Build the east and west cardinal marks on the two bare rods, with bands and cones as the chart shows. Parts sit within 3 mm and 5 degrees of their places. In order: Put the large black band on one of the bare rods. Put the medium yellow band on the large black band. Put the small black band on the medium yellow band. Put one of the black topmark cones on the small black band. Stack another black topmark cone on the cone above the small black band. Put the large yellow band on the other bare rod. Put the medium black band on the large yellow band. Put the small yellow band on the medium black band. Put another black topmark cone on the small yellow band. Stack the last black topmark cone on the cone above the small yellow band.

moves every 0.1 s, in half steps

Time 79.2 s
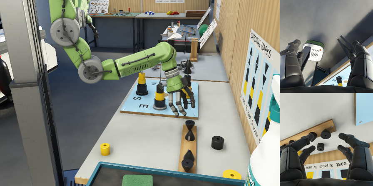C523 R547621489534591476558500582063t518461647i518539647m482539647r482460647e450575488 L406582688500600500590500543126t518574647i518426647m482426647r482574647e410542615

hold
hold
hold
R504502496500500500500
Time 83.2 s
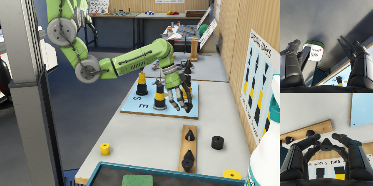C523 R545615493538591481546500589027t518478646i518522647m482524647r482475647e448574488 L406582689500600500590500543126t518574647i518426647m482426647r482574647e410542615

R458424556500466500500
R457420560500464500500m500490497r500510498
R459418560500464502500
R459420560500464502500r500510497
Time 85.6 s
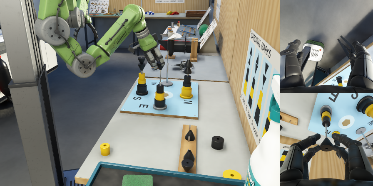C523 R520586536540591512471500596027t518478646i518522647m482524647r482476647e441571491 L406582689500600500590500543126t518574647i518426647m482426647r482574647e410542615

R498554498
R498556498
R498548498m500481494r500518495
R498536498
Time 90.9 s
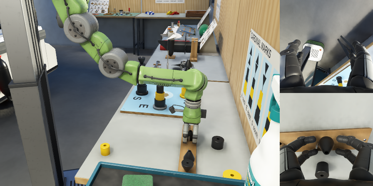C523 R550643468500600500523500597045t518469631i518531631m482531631r482470631e476566478 L406582689500600500590500543126t518574647i518426647m482426647r482574647e410542615

R498500498
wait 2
Rt500501500i500497500m500497500r500503500
Rt500506500i500492500m500492500r500509500
Rt500510500i500488500m500488500r500512500
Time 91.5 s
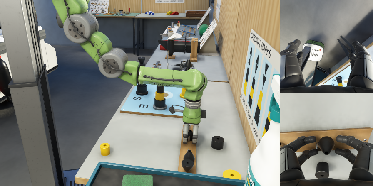C523 R550644468500600500523500597041t518471631i518528631m482528631r482473631e475566478 L406582689500600500590500543126t518574647i518426647m482426647r482574647e410542615

Rt500512500i500488500m500488500r500512500
Rt500509500i500490500m500490500r500505500
Rt500506500i500495500m500495500r500505500
Rt500496498i500495497m500496497r500505497
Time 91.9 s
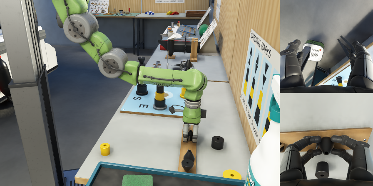C523 R550643468500600500523500597020t518482632i518518632m482518631r482482631e475566478 L406582689500600500590500543126t518574647i518426647m482426647r482574647e410542615

Rt500503494i500486491m500486491r500516491
Rt500509491i500477484m500478485r500524484
Rt500512493i500475483m500478485r500526483
R498496498t500511494i500476484
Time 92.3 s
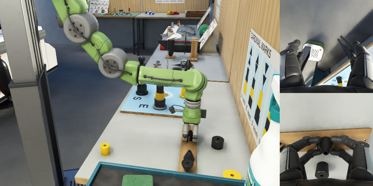C523 R550644468500600500523500597021t519481629i518517630m482516629r482482631e475566478 L406582689500600500590500543126t518574647i518426647m482426647r482574647e410542615

R498486498m500478486
R498474498r500526482
R498460498
R498452498
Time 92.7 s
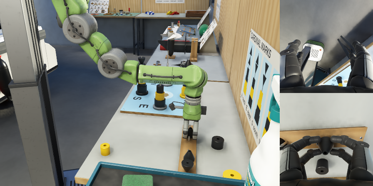C523 R550639468500600500523500597020t519481629i518517630m482515629r482482631e474566479 L406582689500600500590500543126t518574647i518426647m482426647r482574647e410542615

R495448506500496500500
R492448515500494500500
R495466513500496502500
R498488504500498502500
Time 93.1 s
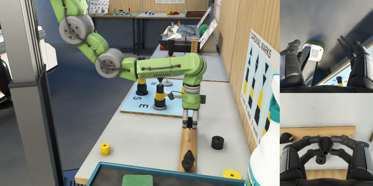C523 R549629470500600500520500598020t519481629i518517630m482515629r482481631e473566480 L406582689500600500590500543126t518574647i518426647m482426647r482574647e410542615

hold
hold
R490476519500494500500
R481452542500488500500
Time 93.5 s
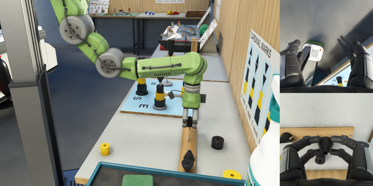C523 R549627472500600500518500598020t519481629i518517630m482515629r482481631e472566480 L406582689500600500590500543126t518574647i518426647m482426647r482574647e410542615

R475440562500484500500
R472436571500484500500
R470436573500482502500
R470436573502482502500
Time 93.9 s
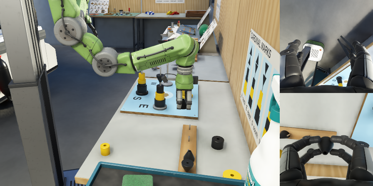C523 R543614486501600499506501600020t519481629i518517630m482515629r482481631e467566485 L406582689500600500590500543126t518574647i518426647m482426647r482574647e410542615

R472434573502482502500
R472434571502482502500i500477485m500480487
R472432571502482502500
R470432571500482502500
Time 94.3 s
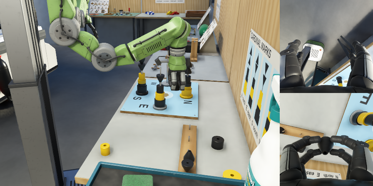C523 R538602500500600500495500600020t519481629i518517630m482515629r482481631e465562490 L406582689500600500590500543126t518574647i518426647m482426647r482574647e410543615

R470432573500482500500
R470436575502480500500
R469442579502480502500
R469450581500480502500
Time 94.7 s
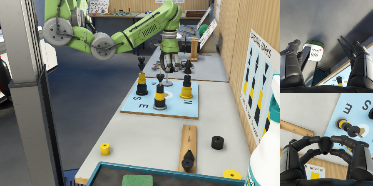C523 R531586518501600500479501598018t519482629i518516630m482512628r482484630e463552495 L406582689500600500590500543126t518574647i518426647m482426647r482574647e410542615

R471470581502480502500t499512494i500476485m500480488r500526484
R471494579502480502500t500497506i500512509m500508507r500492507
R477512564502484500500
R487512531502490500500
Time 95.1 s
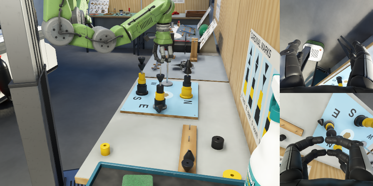C523 R525584535500600499466501594005t518487629i518508627m482510628r482490629e462549501 L406582689500600500590500543126t518574647i518426647m482426647r482574647e410543615

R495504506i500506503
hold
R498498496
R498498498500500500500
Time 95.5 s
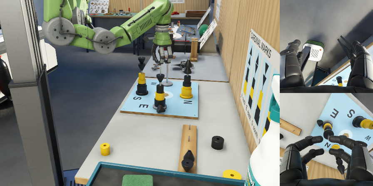C523 R525585536500600500464500593012t519486630i518514630m482514630r482486631e462549501 L406582689500600500590500543126t518574647i518426647m482426647r482574647e410542615

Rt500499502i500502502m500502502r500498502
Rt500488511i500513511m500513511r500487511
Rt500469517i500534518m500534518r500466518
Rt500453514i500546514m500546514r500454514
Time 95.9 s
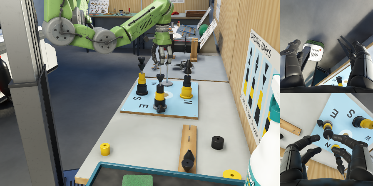C523 R525585536500600500464500593040t519472642i518528642m482527642r482472643e462549501 L406582689500600500590500543126t518574647i518426647m482426647r482574647e410542615

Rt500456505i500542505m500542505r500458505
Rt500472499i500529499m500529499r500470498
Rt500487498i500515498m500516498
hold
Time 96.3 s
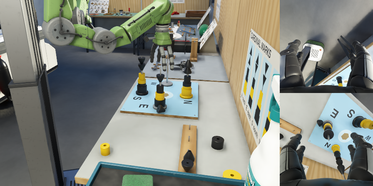C523 R525585536500600500464500593126t519429647i518570648m482570648r482430648e462549501 L406582689500600500590500543126t518574647i518426647m482426647r482574647e410542615

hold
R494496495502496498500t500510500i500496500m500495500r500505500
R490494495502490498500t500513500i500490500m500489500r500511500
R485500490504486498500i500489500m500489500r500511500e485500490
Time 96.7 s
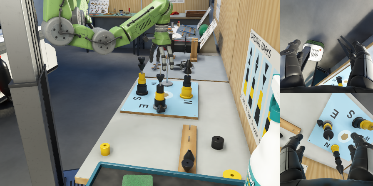C523 R524584536500600500462500592123t519432647i518571647m482571647r482429647e461550501 L406582689500600500590500543126t518574647i518426647m482426647r482574647e410542615

R479510488506482499500t500507499i500490499m500490499r500510499e476504483
R472522481508476499500t500505499i500490499m500490499r500510499e466516478
R468532477508470499500t500505500i500490500m500489500r500511500
R472538475508466499500t500505500i500488500m500488500r500512500
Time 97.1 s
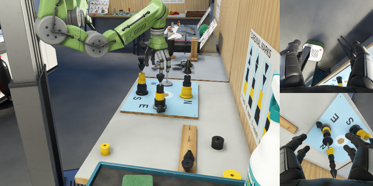C523 R519589533501600506445495583096t519443646i518555647m482555646r482445646e454553496 L406582689500600500590500543126t518574647i518426647m482426647r482574647e410542615

R481538474508466499500t500507500i500488500m500488500r500512500
R487538474508466501500t500507500i500489500m500488500r500512500
R493538475508466501500t500508500i500488500m500488500r500512500
R499538476508466501500t500508500i500490500m500495500r500505500
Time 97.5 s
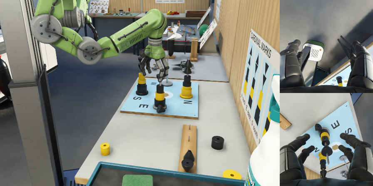C523 R516597528498599512425491566074t519452647i518541647m482540647r482460647e449558492 L406582689500600500590500543126t518574647i518426647m482426647r482574647e410542615

R502538478508466501500t500509500i500495500m500495500r500505500
R506538479508466501500t500509500i500496500m500496500r500504500
R510538477508466503500t499500500i500498500m500499500r500501500
R514538477508466503500t500507499i500486498m500487498r500513498
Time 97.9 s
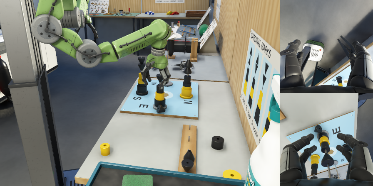C523 R517606524492598517411486544058t518461647i518535647m482536647r482465647e450559490 L406582689500600500590500543126t518574647i518426647m482426647r482574647e410542615

R516536480508466503500t500502500i500499500m500498500r500501500
R516536482508466503500t500505500
R518534482506466503500
R520534484506466503500r500498500
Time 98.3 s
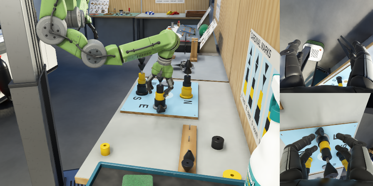C523 R521614520484597519404481518052t518465646i518533647m482533647r482467647e456559490 L406582689500600500590500543126t518574647i518426647m482426647r482574647e410542615

R522532484506468503500
R520532484504468504500m500501500
R520530486504470502500
R515524490502476500500
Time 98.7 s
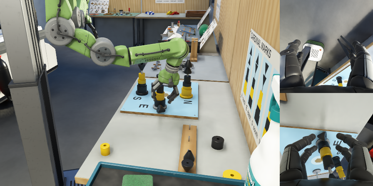C523 R525620518477596518403477496052t518466646i518533647m482534647r482466646e465558491 L406582689500600500590500543126t518574647i518426647m482426647r482574647e410542615

R511516493502482500500
hold
R500500496
hold
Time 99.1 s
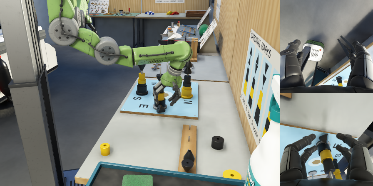C523 R527623517475595517404477486052t518466646i518533647m482534647r482466646e468557491 L406582689500600500590500543126t518574647i518426647m482426647r482574647e410542615

hold
R495510510496500500500t500502500i500499500m500498500r500502500
R494520519492498499500t500504499i500494499m500494499r500506499
R496532520490498497500t500502500i500499500m500498500r500502500
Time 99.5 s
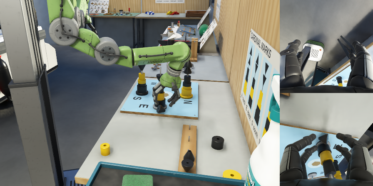C523 R527625519475596514404477486049t518467646i518532647m482532646r482468646e468558493 L406582689500600500590500543126t518574647i518426647m482426647r482574647e410542615

R497540514488498497500t500505500i500492499m500493499r500507499
R497544506488498499500t500499501i500502501m500502501r500498501
R500540500488498497500i500502500m500502500
R498532500490498497500t500498500
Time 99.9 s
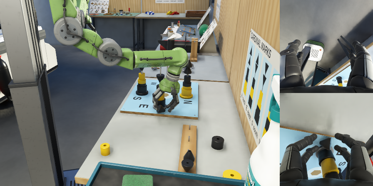C523 R527635521476597505404477486046t518469647i518530647m482530647r482469647e469560496 L406582689500600500590500543126t518574647i518426647m482426647r482574647e410542615

R498524498494498497500
R498512498
hold
R496502498500500500500
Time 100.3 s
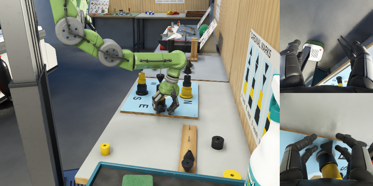C523 R527638520477597502404478486047t518469646i518532646m482532646r482468647e469560496 L406582689500600500590500543126t518574647i518426647m482426647r482574647e410542615

hold
Rt500502500i500497500m500498500r500503499
Rt500504500i500495500m500495500r500506499
R498504500
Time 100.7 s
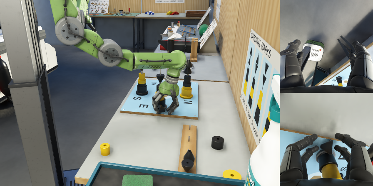C523 R527638520477597502404478486041t518471646i518529646m482529646r482471646e469560496 L406582689500600500590500543126t518574647i518426647m482426647r482574647e410542615

Rt500504500i500495500m500496500r500504500
R496500498t500504500i500495500m500496500r500504500
R495492489m500496500r500504500
R496482479500502500500t500500501i500500501m500499500r500500501
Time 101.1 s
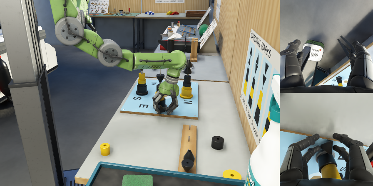C523 R527637519477597502404478486032t518476646i518524646m482525646r482476646e469560496 L406582689500600500590500543126t518574647i518426647m482426647r482574647e410542615

R498482462498510500500t500506499i500490498m500490498r500510498
R496492443498518502500t500515495i500478491m500478492r500522492
R497496433498524502500t500501500i500499500m500500501r500501500
R498498427496530500500i500508503
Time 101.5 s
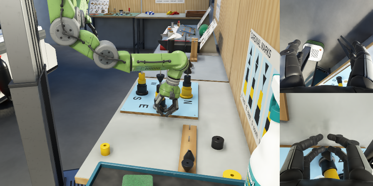C523 R526635508477597504403477501015t518482645i518513644m482515644r482486644e466561492 L406582689500600500590500543126t518574647i518426647m482426647r482574647e410542615

R498500427494532499500m500511504r500488504
R498500427494532501500
R497500429496530502500i500502500
R497500431496526502500m500501500
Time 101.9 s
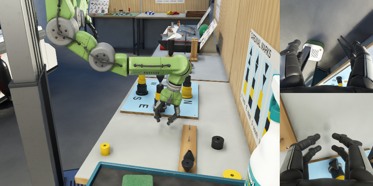C523 R526635492478597506406477524029t518477646i518522647m482522647r482478646e464562486 L406582689500600500590500543126t518574647i518426647m482426647r482574647e410542615

R496512441498516502500
R497526453498506500500
R499530472
R499524490
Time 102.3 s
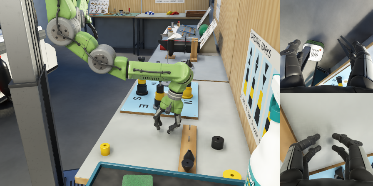C523 R526640484478597506407477529029t518477646i518523647m482523647r482478646e465563483 L406582689500600500590500543126t518574647i518426647m482426647r482574647e410542615

R498514498
hold
hold
R498484504500498500500t500497500i500503500m500503500r500497500
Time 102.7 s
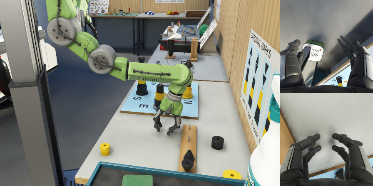C523 R526641484478597505407477529030t518477646i518523647m482523647r482478646e465563483 L406582689500600500590500543126t518574647i518426647m482426647r482574647e410542615

R499472510502494500500t500491500i500509500m500509500r500491500
R501470528504486498500t500491500i500509500m500509500r500490500
R501476546504478498500i500507500m500507500r500493500
R504484559506472499500
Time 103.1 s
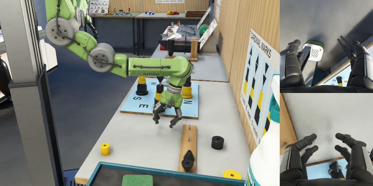C523 R526636490478597505404478519047t518468646i518531647m482531647r482469646e464562485 L406582689500600500590500543126t518574647i518426647m482426647r482574647e410542615

R503494563506470501500
R503498563506470501500
R503500563508472501500
R501502562506474501500
